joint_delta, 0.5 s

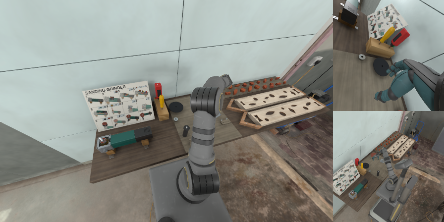R joints 10 35 -40 87 61 77 -111, 473 -201 143, 0 0 -100, 71 71 0, 55, tips 13 5 105, 18 73 105, 3 73 105. Torso joints 586. Base. Camera 14 138 675, 63 -17 -76, -27 -96 0

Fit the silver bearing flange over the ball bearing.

R741743538198551610444501t500500500i500500500m500500500 B500500500
